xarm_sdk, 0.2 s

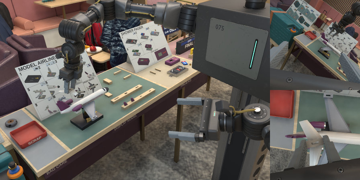R 557 -516 223, 16 -21 -96, -86 -50 -3, 35. L 439 54 346, 52 -84 -19, -78 -55 30, 110. Base. Camera 859 451 787, -49 -70 -52, -81 58 -3
right.set_servo_cartesian([557.3, -516.3, 222.5, -178.1, -15.3, -60.2])
right.set_gripper_position(269)
left.set_servo_cartesian([439.2, 54.4, 345.7, 122.4, -69.3, 1.0])
left.set_gripper_position(850)
base.move(0.0, 0.0, 0.0)

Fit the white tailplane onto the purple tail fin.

right.set_servo_cartesian([591.6, -496.3, 228.3, -178.7, -16.2, -68.0])
right.set_gripper_position(193)
left.set_servo_cartesian([439.6, 54.5, 345.7, 122.3, -69.3, 1.0])
